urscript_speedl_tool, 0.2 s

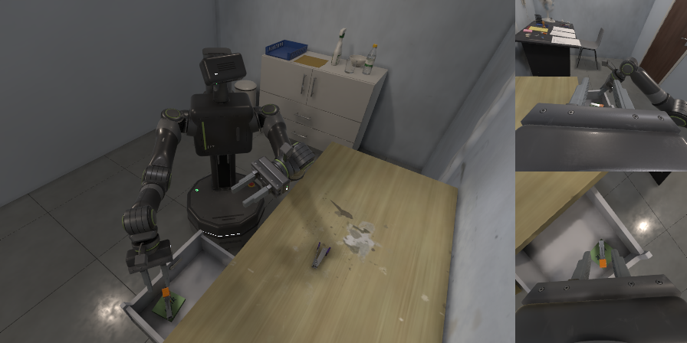R -250 732 337, 15 92 -37, -93 0 -37, 36. L -20 481 456, -78 19 -59, -62 -13 78, 42. Camera 900, 3 66 75, 100 -5 0

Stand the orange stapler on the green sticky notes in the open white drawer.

halt
